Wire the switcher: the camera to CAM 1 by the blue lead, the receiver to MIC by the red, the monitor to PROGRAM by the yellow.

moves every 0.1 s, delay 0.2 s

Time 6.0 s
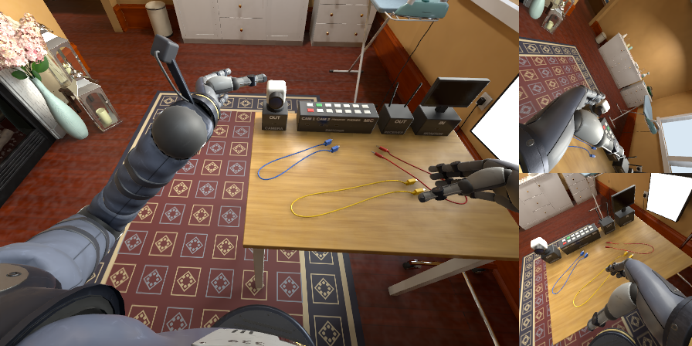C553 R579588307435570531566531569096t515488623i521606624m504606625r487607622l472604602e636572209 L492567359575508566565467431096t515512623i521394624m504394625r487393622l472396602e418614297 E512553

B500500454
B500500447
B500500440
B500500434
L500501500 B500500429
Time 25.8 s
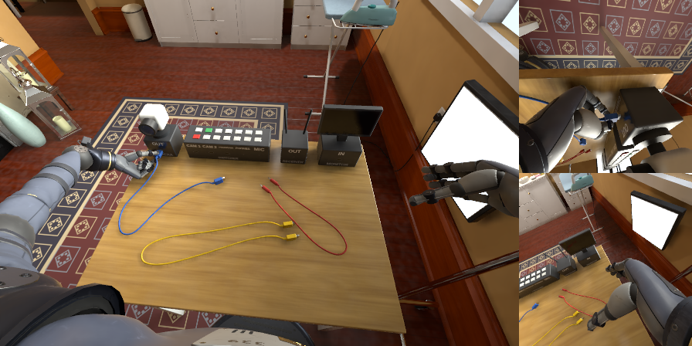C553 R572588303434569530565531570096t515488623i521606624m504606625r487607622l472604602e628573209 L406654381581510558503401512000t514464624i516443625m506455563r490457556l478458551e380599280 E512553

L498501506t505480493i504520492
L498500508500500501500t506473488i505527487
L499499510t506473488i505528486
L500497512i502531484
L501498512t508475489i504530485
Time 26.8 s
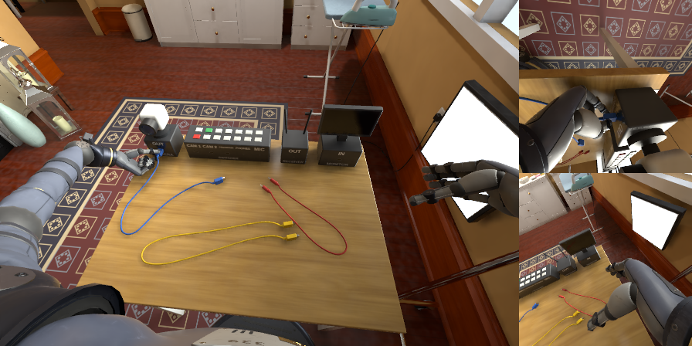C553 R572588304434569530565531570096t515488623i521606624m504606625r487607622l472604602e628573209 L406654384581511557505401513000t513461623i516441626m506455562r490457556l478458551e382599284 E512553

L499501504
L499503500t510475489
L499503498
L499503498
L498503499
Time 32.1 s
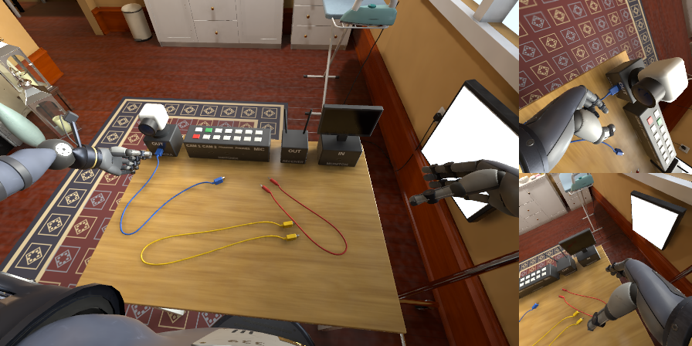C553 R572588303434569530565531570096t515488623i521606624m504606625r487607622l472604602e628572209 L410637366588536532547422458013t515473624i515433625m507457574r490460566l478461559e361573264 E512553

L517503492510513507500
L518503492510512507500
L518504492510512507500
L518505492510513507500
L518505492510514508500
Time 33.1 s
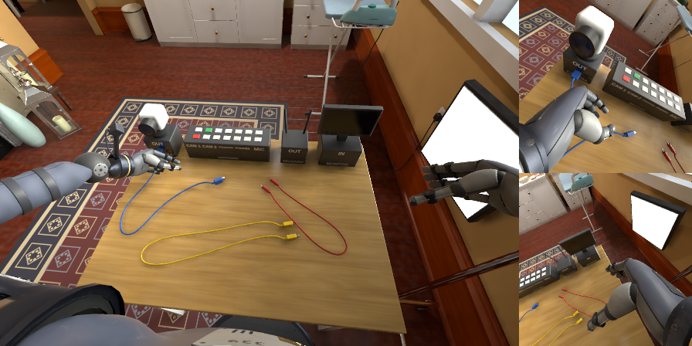C553 R572588303434569530565531570096t515488623i521606624m504606625r487607622l472604602e628572209 L434641359582556509535463414013t515473624i515433625m507457574r490460566l478461559e362577265 E512553

L517508494510514508500
L516508495510513508500
L516509495510513507500
L515509495510513507500
L515510495510513507500
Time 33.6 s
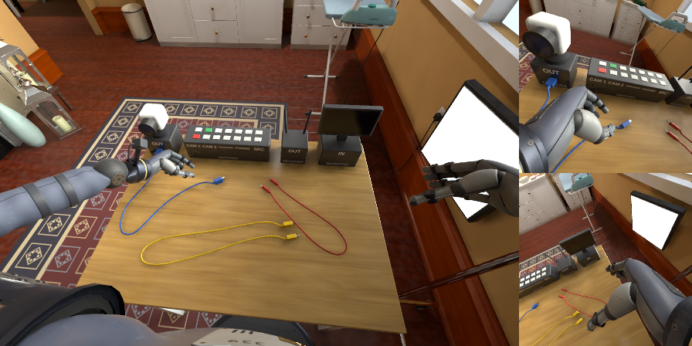C553 R571588303434569530565531570096t515488623i521606624m504606625r487607622l472604602e628572209 L444644356574567503517485403013t515473624i515433625m507457574r490460566l478461559e364583266 E512553

L514510496507510506500
L513511496504506503500
L508509497502503501500
L503507498
hold
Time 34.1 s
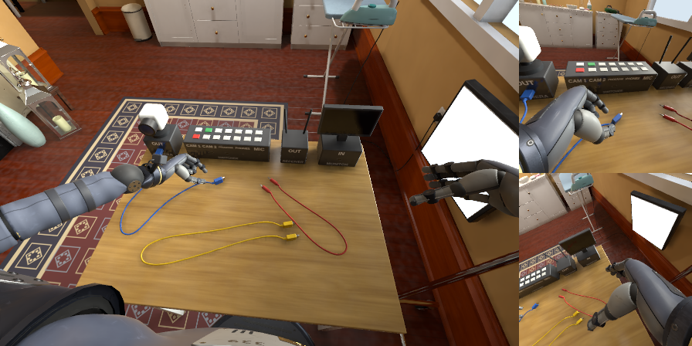C553 R571588303434569530565531570096t515488623i521606624m504606625r487607622l472604602e628572209 L453649354567575500501500400013t515473624i515433625m507457574r490460566l478461559e368589268 E512553

hold
hold
L502504500500495499500
L506505501500489499500
L506506501500484500500
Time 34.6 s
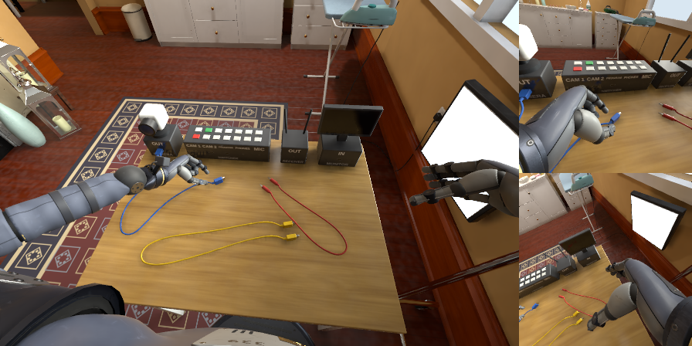C553 R571588303434569530565531570096t515488623i521606624m504606625r487607622l472604602e628572209 L454650354566575501502500400013t515473624i515433625m507457574r490460566l478461559e369590268 E512553

L505506501500481500500
L504507501500480500500
L504508501500481500500
L505511501500483499500
L506515501500486499500
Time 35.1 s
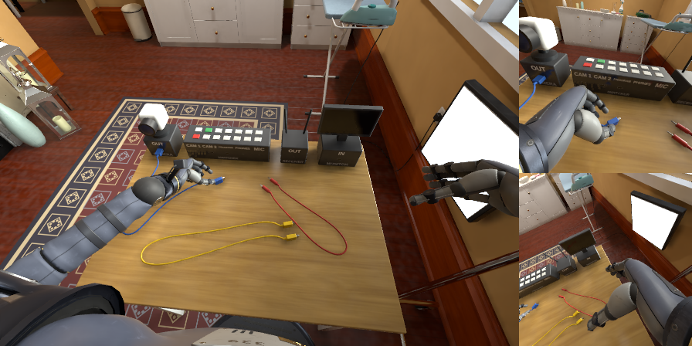C553 R571588303434569530565531570096t515488623i521606624m504606625r487607622l472604602e628572209 L458652356563574522533500406013t515473624i515433625m507457574r490460566l478461559e381612256 E512553

L504519501500492500500
L502519500e526515508
L500515500e519510510
L498508500e517508510
L498504499e515507510
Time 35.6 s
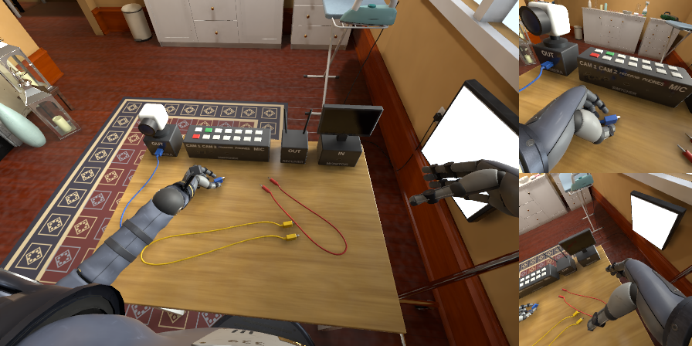C553 R571588303434569530565531570096t515488623i521606624m504606625r487607622l472604602e628572209 L460660357559574532548499413013t515473624i515433625m507457574r490460566l478461559e395624249 E512553

Le514507510
hold
Lt500496500i500503500
Li500504500
Lt500496500i500504500
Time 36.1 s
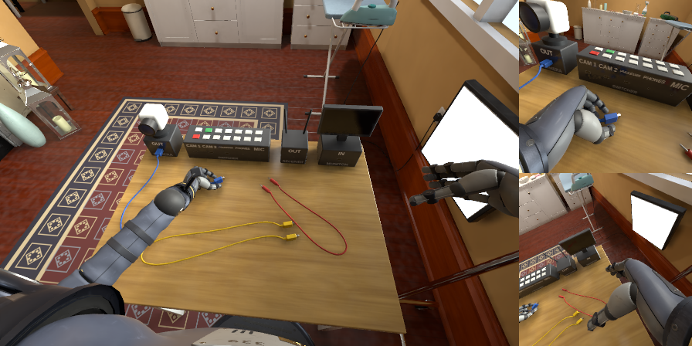C553 R571588303434569530565531570096t515488623i521606624m504606625r487607622l472604602e628572209 L460661357559574532548500412013t515473624i515433625m507457574r490460566l478461559e396625249 E512553

Lt500496500i500504500
Lt500496500i500504500
Lt500496500i500505500
Lt500496500i501505500
Lt500496500i501505500
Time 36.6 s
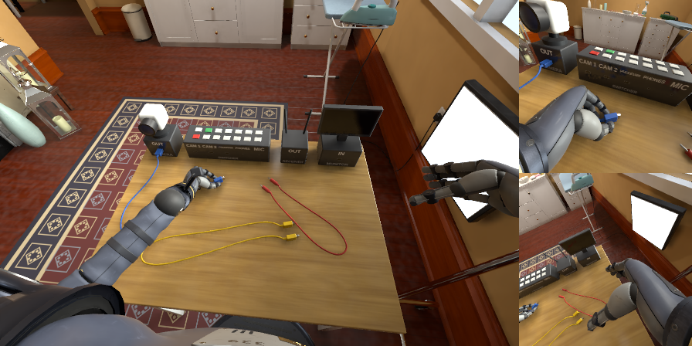C553 R571588303434569530565531570096t515488623i521606624m504606625r487607622l472604602e628572209 L460661357559574532548500412004t515467624i515439625m507457574r490460566l478461559e396624249 E512553

Lt500498499i500503499
Lt501492498i501508498m500500499r500500498l501500499
Lt501487496i502513496m500500497r500500497l501500497
Li502513496
Lt501487496m500500497r500500497
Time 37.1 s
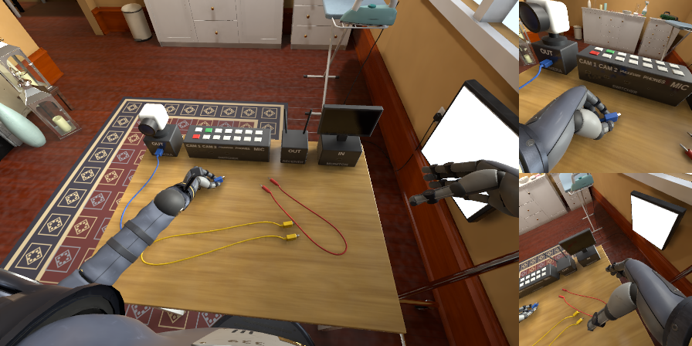C553 R571588303434569530565531570096t515488623i521606624m504606625r487607622l472604602e628572209 L460661357559574532548500412001t515465624i516442626m507457573r490460565l479461559e396624249 E512553

Lm500500497r500500497l501499498
Lm500500497l501499498
Lm500500497r500500497l500499498
L498502499500499500500
Lm500500497r500499497l500500498
hold
L498501499t502485495i503514494m500500497r500499498l500499498
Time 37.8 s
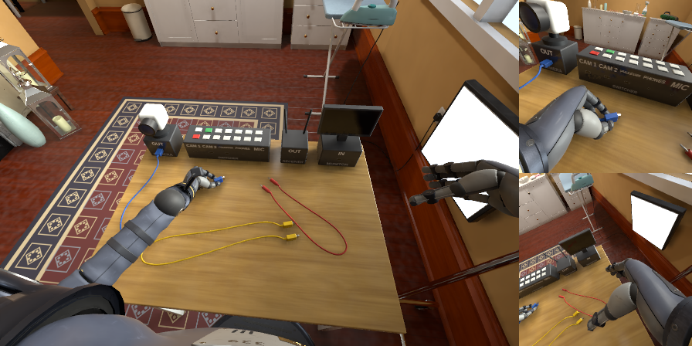C553 R571588303434569530565531570096t515488623i521606624m504606625r487607622l472604602e628572209 L460661357559574532549500413000t515465624i516443626m507457567r490460560l479459554e396625249 E512553

L497494499498498497500t502482494i503517493m500499498r499499498
L496487499496496494500i503518493m500499498
L495486500493494491500t502481493r500499499l500499499
L494488500491492488500m500499499r500499499e511505516
L492490500491492487500
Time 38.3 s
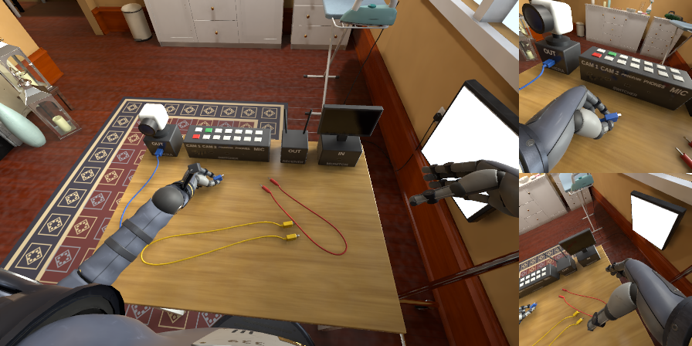C553 R571588303434569530565531570096t515488623i521606624m504606625r487607622l472604602e628572209 L460657357561573532552495414000t515465625i516443625m507456564r490458557l478459552e396624249 E512553

L491491501491492487500
R494499503 L490493501490491487500
L490494501490491487500
L489496501491492487500
L489497501491492487500
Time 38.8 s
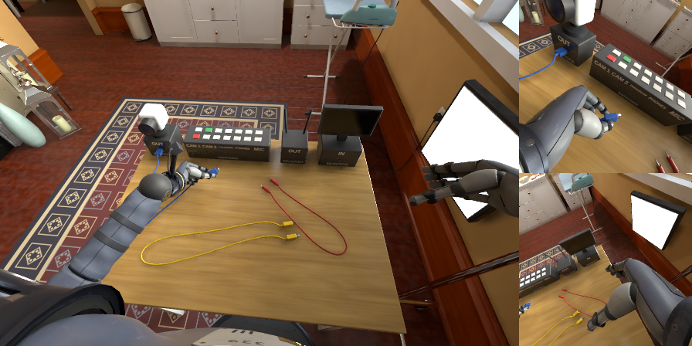C553 R571588303434569530565531570096t515488623i521606624m504606625r487607622l472604602e628572209 L457650358572562531560468427000t514464624i516443626m507455563r490458556l478458551e395624251 E512553

L488499501490492487500
L487499501490492487500
L487500501491491487500
L488502502491491488500
L488503502490492488500
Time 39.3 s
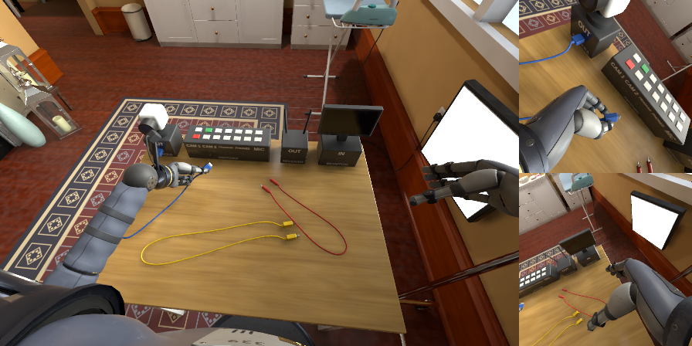C553 R571588303434569530565531570096t515488623i521606624m504606625r487607622l472604602e628572209 L452647359580551533559443443000t514464624i516443626m507455563r490458556l478458551e396624251 E512553

L488503503490492487500
L487504503490492487500e510504516
L488504503491492487500e510503516
L488505504491491487500
L489506504490491487500
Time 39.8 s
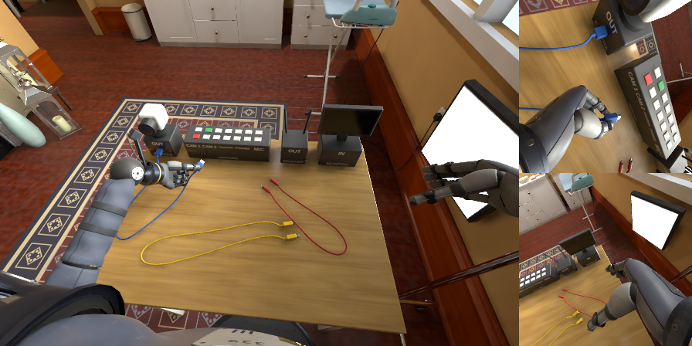C553 R571588303434569530565531570096t515488623i521606624m504606625r487607622l472604602e628572209 L446647361585536539549420467000t514464624i516443626m507455563r490458556l478458551e398625253 E512553

L490506504490492488500
L491507505491492488500
L491507506491492487500
L491507506490492487500
L492508506490491487500
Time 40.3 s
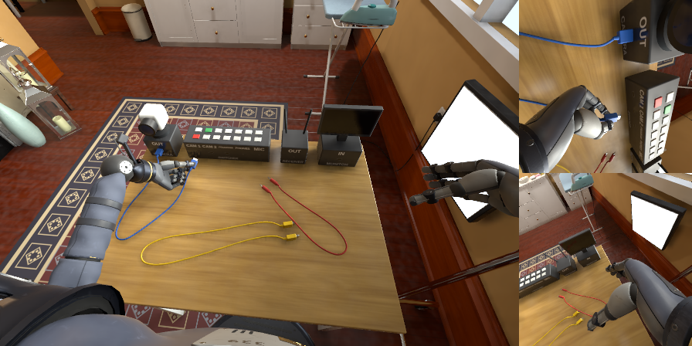C553 R571588303434569530565531570096t515488623i521606624m504606625r487607622l472604602e628572209 L441649364584523548532406489000t514464624i516443626m507455563r490458556l478458551e401627255 E512553

L494509507491491488500
L495508508493494490500
L496508509495496493500
L497508509497497497500
L498507508
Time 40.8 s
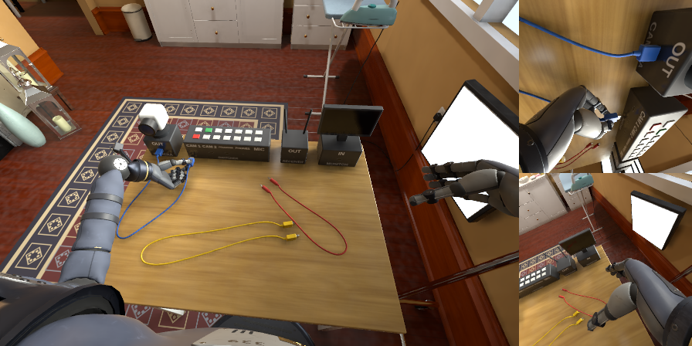C553 R571588303434569530565531570096t515488623i521606624m504606625r487607622l472604602e628572209 L437651368581513558509401509000t514464624i516443626m507455563r490458556l478458551e405627260 E512553

hold
hold
L498502500
hold
hold
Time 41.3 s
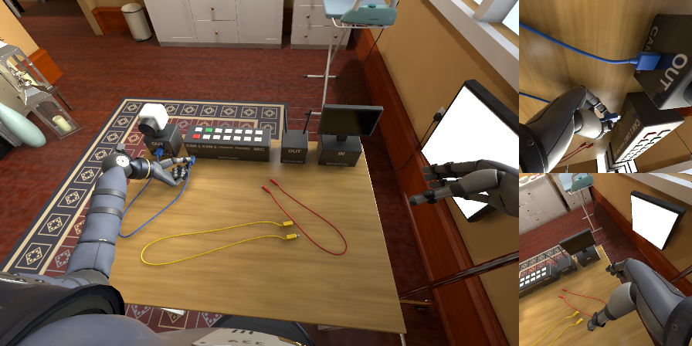C553 R571588303434569530565531570096t515488623i521606624m504606625r487607622l472604602e628572209 L437653372579512560507401512000t514464624i516443626m507455563r490458556l478458551e406627264 E512553

L499502499
hold
L499502500
L500503502500501499500
L501505505
L502505507501501499500
L501503508501501499500
L500502507
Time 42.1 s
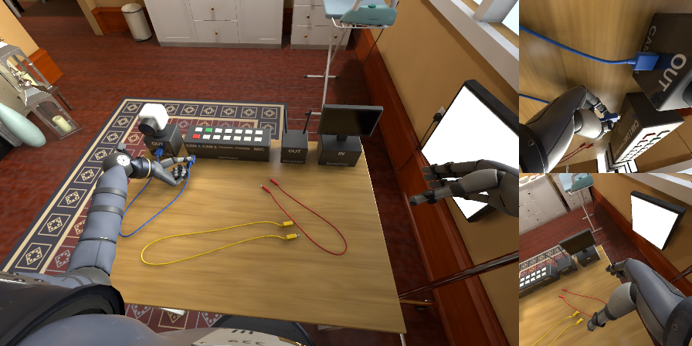C553 R571588303434569530565531570096t515488623i521606624m504606625r487607622l472604602e628572209 L437654373580512559506401511000t514464624i516443626m507455563r490458556l478458551e407627265 E512553

L499502506
L499502505
L499502505
L499501505
L499501504
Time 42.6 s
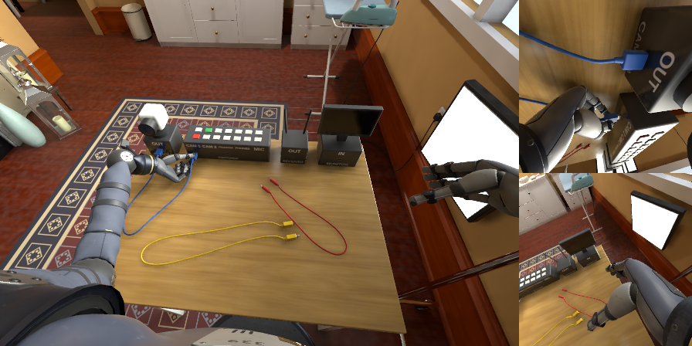C553 R571588303434569530565531570096t515488623i521606624m504606625r487607622l472604602e628572209 L438654377580510559505401510000t514464624i516443626m507455563r490458556l478458551e408626269 E512553

L499501503
hold
hold
L500500505500500500500t505475490i505526488
L500499507t505471487i506529485r500499500
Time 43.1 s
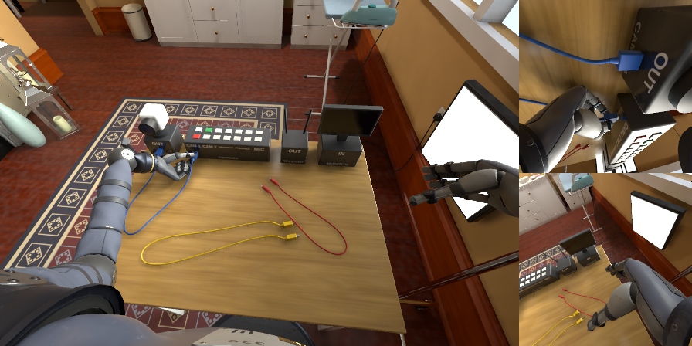C553 R571588303434569530565531570096t515488623i521606624m504606625r487607622l472604602e628572209 L438654378580511558506401511000t513464624i516443626m507455563r490458556l478458551e408626271 E512553

L500499508
L500498509t506471487i506530485
L500497511
L500497512
hold
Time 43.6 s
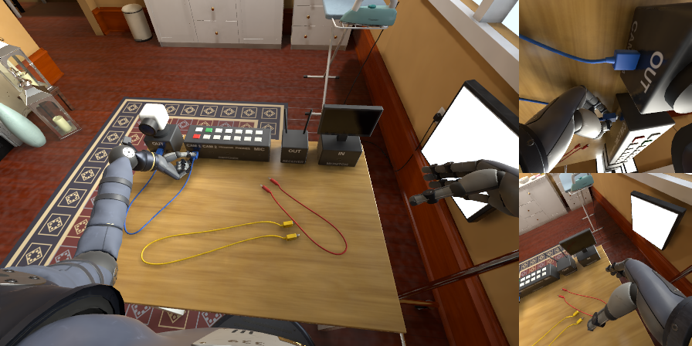C553 R571588304434569530565531570096t515488623i521606624m504606625r487607622l472604602e628572210 L439654380581512558506401512000t512462623i516442626m507455563r490457556l478458551e408625273 E512553

hold
hold
L500500503
L499502499
L499503497
L499503497
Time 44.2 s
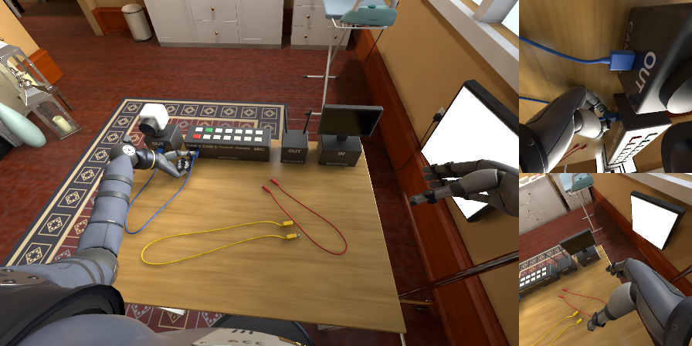C553 R572588303434569530565531570096t515488623i521606624m504606625r487607622l472604602e628572209 L438654381581512558506401512000t512462624i516441626m507455563r490457556l478458551e408625274 E512553

hold
R494499503 L499502497
hold
R494499503
hold
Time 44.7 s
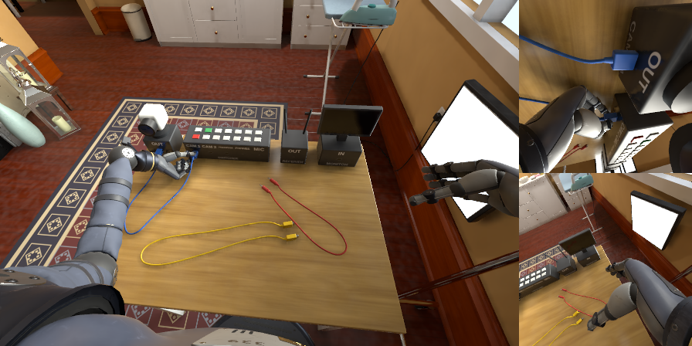C553 R571588303434569530565531570096t515488623i521606624m504606625r487607622l472604602e628572209 L438654380580511559506401510000t514462624i516442626m507455563r490457556l478458551e408625272 E512553

hold
L498502499
L499502499
R495499502 L499502499t504479492i504523490m500500502r500501502l500501501
Lt502494497i501508496m500501503r500504504l501502505
Lt501505500i499497499m499501510r500502508
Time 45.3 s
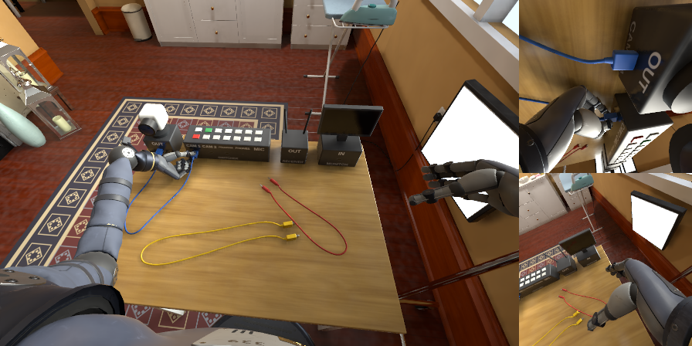C553 R571588303434569530565531570096t515488623i521606624m504606625r487607622l472604602e628572209 L438654380580511559506401510000t514462624i516442626m507455563r490457556l478458551e408625272 E512553

Lt501506500i499496499m499501506r500501508l500501504
Lt501506501i499496500r500500506
L498502498t501506500i499494500m500500502r500500504l500500502
L494501496t501505500i500494500r500500503
L489500493i500496500m500500502
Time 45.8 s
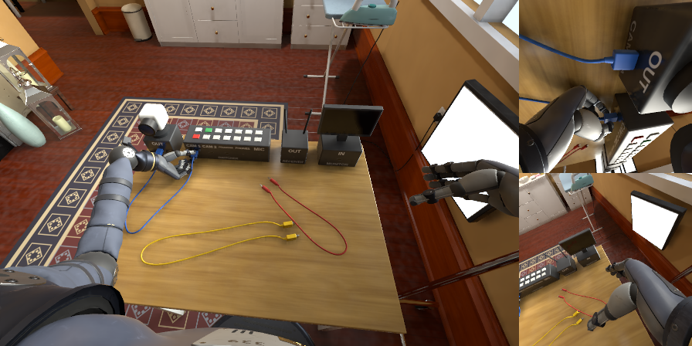C553 R572588303434569530565531570096t515488623i521606624m504606625r487607622l472604602e628572209 L438654380580511558506401510006t515468624i515439625m506456571r490460565l478460556e408625272 E512553

L482496487500501501500t500502500m500500502l500500501
L477490483501501504500r500500499
L478485482501500509500
L484482484501500513500l501501501
L489482488501500513500r500500499
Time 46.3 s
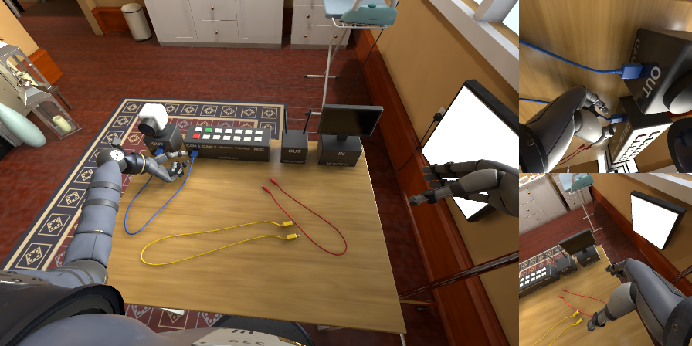C553 R572588303434569530565531570096t515488623i521606624m504606625r487607622l472604602e628572209 L432651374580513558509401510013t515473624i515433625m506456574r490460568l478460558e403625267 E512553

L494485491501500510500
L496489494501500506500
L497493496
L498497498500501501500
hold
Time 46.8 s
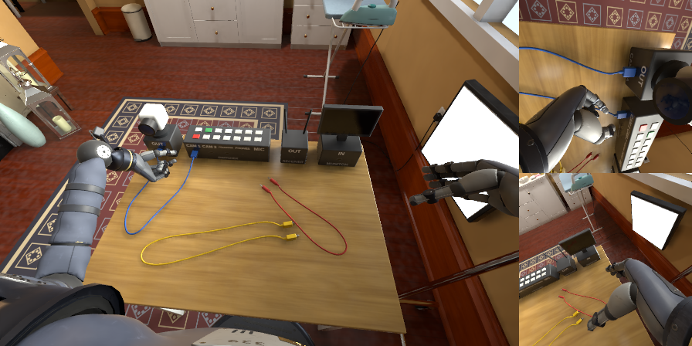C553 R572588303434569530565531570096t515488623i521606624m504606625r487607622l472604602e628572209 L426643368576528559529405508013t515473624i515433625m506456574r490460566l479461559e396623261 E512553

R494499503 L499502499
hold
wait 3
L499503500
hold
hold
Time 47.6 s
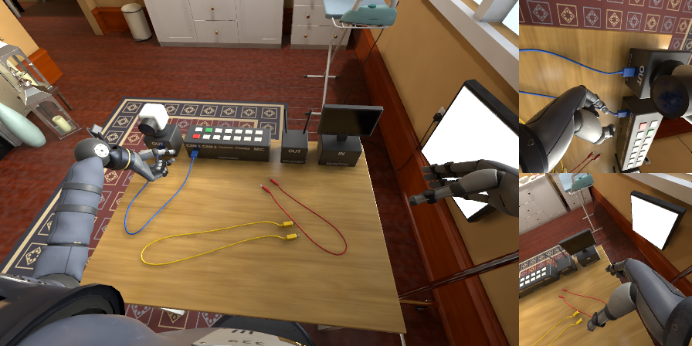C553 R571588303434569530565531570096t515488623i521606624m504606625r487607622l472604602e628572209 L426641368576529558530405508013t515473624i515433625m506456574r490460566l479461559e396623261 E512553

hold
Rm500499500
Ri498500500m500485500r500492501l500499501 L499502499
Ri496500500m500453485r500462496l502480507
Ri495500500m501444465r502437471l505448499
Rm502457453r502445450l507437471
Ri498500500m502481463r502472451l505457452
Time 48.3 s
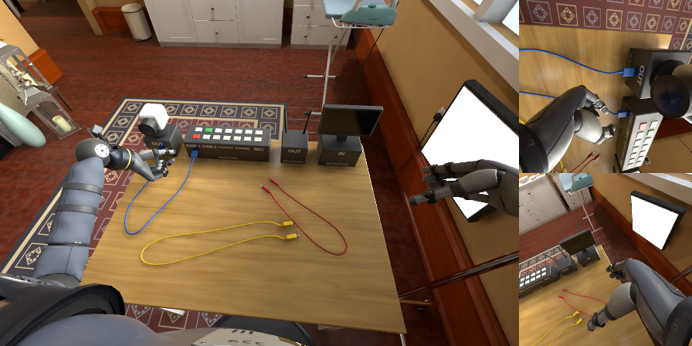C553 R571588303434569530565531570093t515488623i519606624m504587624r487594623l472600605e628572209 L426641368576529558530405508013t515473624i515433625m506456574r490460566l479461559e396623261 E512553

Rr501495472
Rl501500484
Rr500501497l501500498
R491504507500500499500t500508501i500492501r500500498l500501497e496518504 L498498498500502501500
R486511514500500497500t500512501i500489501l500501497e494529517 L498492494502506503500
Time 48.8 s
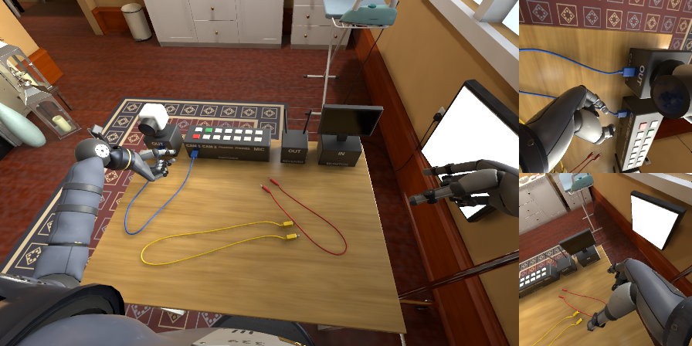C553 R571588303434569530565531570071t515488623i516605624m506543575r490540568l478539562e628572209 L426642368576529558530405508013t515473624i515433625m506456574r490460566l479461559e396623261 E512553

R479519520500500496500t500513501i500488501 L498488492504509504500
R472527524500500495500t500511498i499487492 L497486489505513506500
R467532525500500494500t500511491i500486486 L496485487505516508500
R464533522501500494500t501514483i501487483 L496485485506516508500
R463533520501500494500i501490489 L497486484506516508500
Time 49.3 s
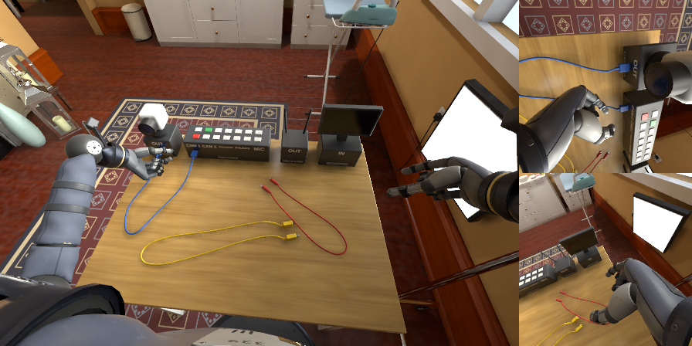C553 R565596311438572531566526570050t515502624i515590624m506543575r490540566l479539560e623588224 L426636364581531550537407498013t515473624i515433625m506456574r490460566l479461559e392620259 E512553

R464533519501500494500t500511490i501490496 L497487483506516508500
R464533519501500495500t500510496i501490499 L497488482506516508500e488487505
R463533518501500495500t501510499i501495500 L497488482506516508500
R463533517501501495500t501508500i500495500 L497488481506516508500
R463533516501501495500t500500499i501497498m500500499r500500499l500500499 L497490481506516507500
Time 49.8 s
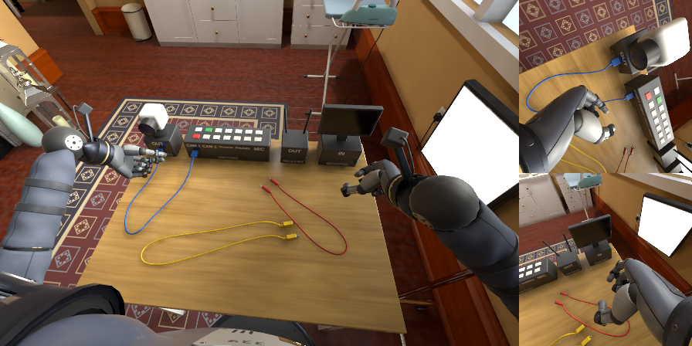C553 R548614323446578532568518571021t516520607i517571608m506543575r490540566l479539560e607607242 L425628355587541528548416475013t515473624i515433625m506456574r490460566l479461559e383614256 E512553

R463532515501500495500t499494500i500498500m500501500r501500500e483511507 L498490481506516507500
R463532515501500495500t500500499i500499500r500500501e484509508 L498490481506517508500
R464532515501500495500t501503500r500500501e482508507 L498491482506517508500
R463533515501500495500t501504500e481507507 L498492483506516508500
R462533514502500494500t500501500i500498500e480506507 L499492483506516508500
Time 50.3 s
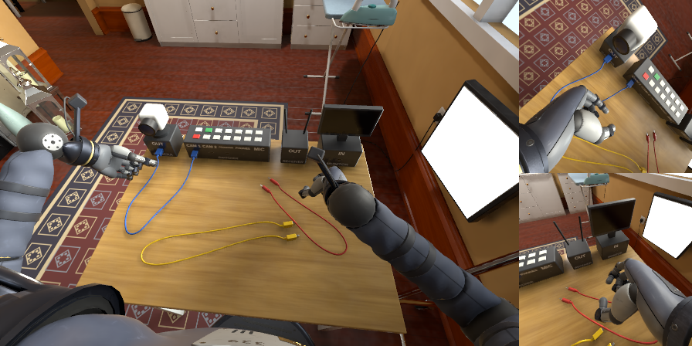C553 R529631332454582534570510571017t516523606i517566607m506544574r490540566l478539559e589618252 L425621344585553507549428451013t515473624i515433625m506456574r490460566l479461559e377609251 E512553

R462532514502500494500t500507498i501491497m500500498r500500498l501500499e479505508 L499492484505516508500
R466530512501500495500t500500499i500499500m500499500r500500499l500500501e481503507 L498492485505514507500
R473524509501500496500t500501500i500502500l500500501e490500506 L499492485504511504500
R482517506m500500501r500500501e500496507 L499493487502507502500
R489510503t500500501e508496504 L499497493
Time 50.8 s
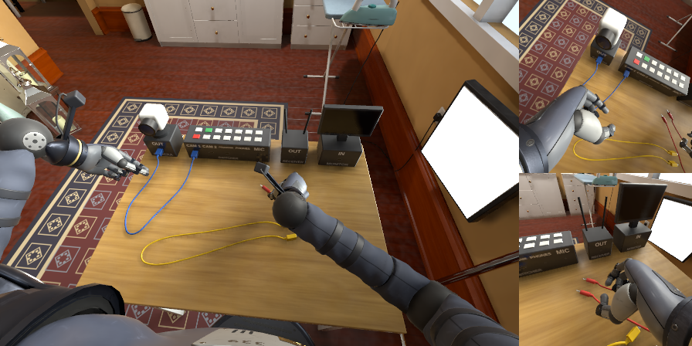C553 R510649340462585536570502571007t517530605i518561606m506544573r490540565l479539559e570623258 L424616335575566491542442430013t515473624i515433625m506456574r490460566l479461559e374605247 E512553

R495505501
hold
hold
hold
hold
